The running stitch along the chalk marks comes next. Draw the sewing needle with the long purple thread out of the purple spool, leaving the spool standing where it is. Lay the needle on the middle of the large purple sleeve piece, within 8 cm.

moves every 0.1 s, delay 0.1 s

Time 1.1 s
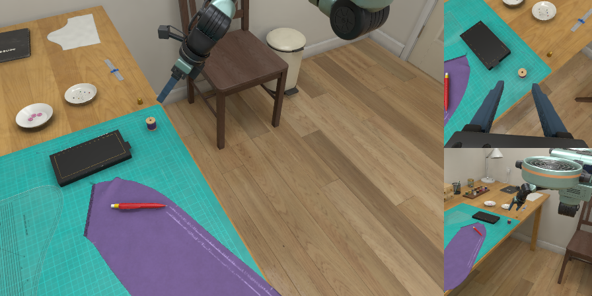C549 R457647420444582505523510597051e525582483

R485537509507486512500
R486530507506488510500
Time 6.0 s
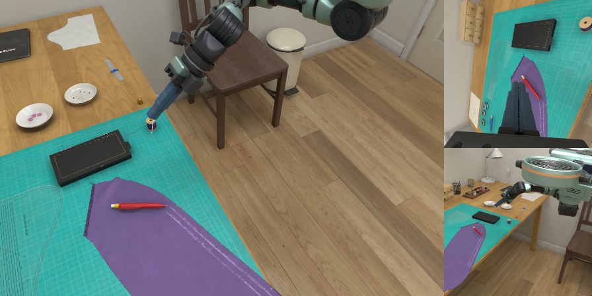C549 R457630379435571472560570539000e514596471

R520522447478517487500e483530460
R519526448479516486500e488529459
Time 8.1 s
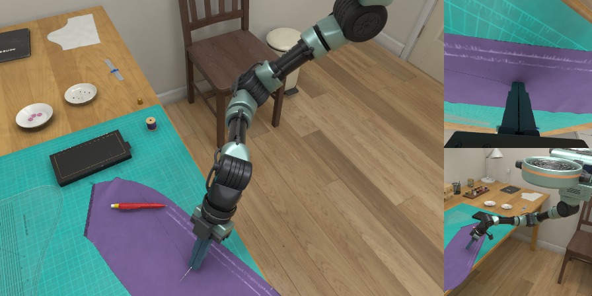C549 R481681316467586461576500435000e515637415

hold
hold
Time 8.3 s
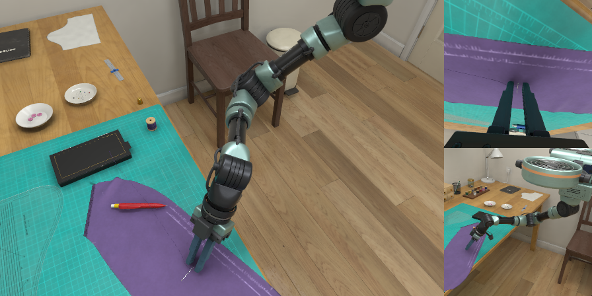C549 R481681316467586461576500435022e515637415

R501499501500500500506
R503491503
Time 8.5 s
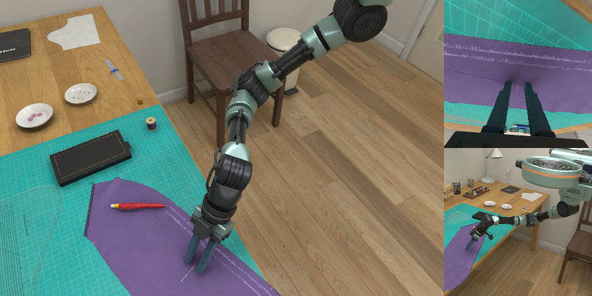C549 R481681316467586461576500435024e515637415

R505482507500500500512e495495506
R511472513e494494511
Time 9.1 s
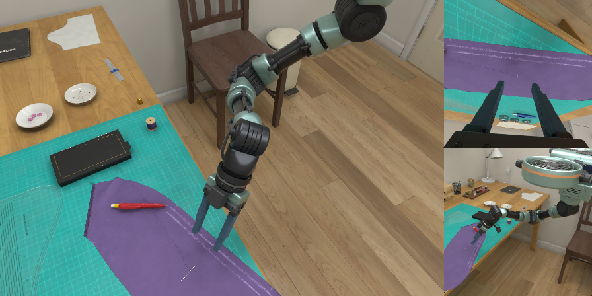C549 R488665325467586461576500435050e513635421

R504494505
hold
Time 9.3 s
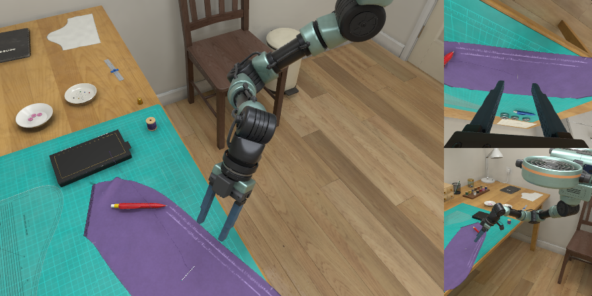C549 R491661328467586461576500435050e513634423

hold
hold
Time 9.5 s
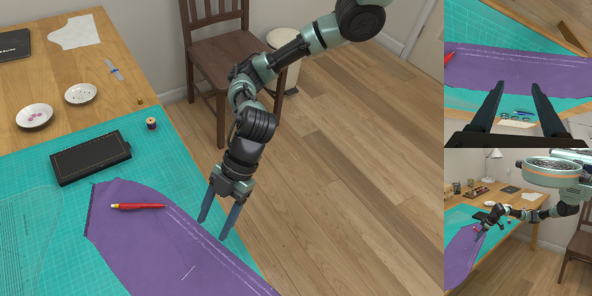C549 R491661328467586461576500435050e513634423

hold
hold
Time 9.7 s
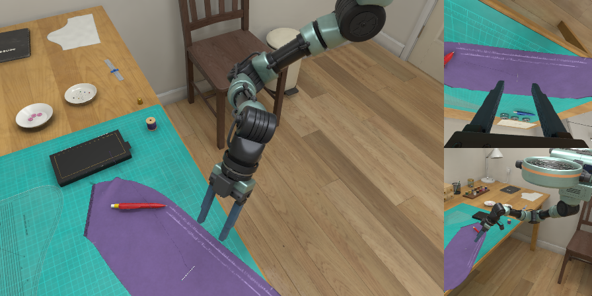C549 R491661328467586461576500435050e513634423

hold
hold
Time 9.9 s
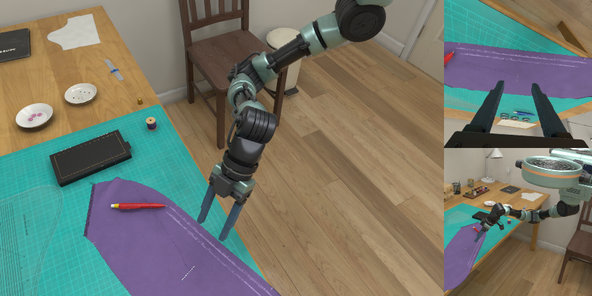C549 R491661328467586461576500435050e513634423

hold
hold
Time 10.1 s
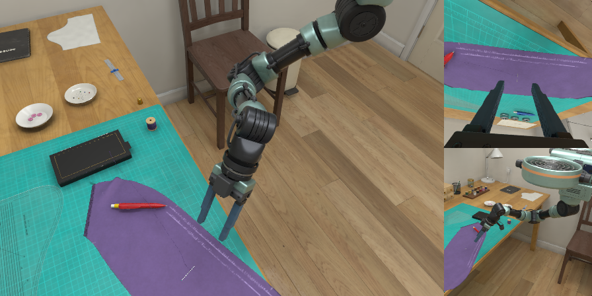C549 R491661328467586461576500435050e513634423

done
